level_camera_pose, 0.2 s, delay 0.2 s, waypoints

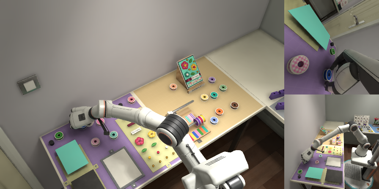R -340 1318 887, -13 87 48, -97 0 -26, 30, tips 21 30 177, 22 102 179, 9 62 105, -14 57 94, -30 55 85. Base. Camera 2147, 0 77 64, 100 0 0
R415829472487587548403500474030t500500500i500500500m500500500r500500500l500500500 B500500500

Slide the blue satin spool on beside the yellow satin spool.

R415831472487587548403500474023t500504500i500493499l500500499
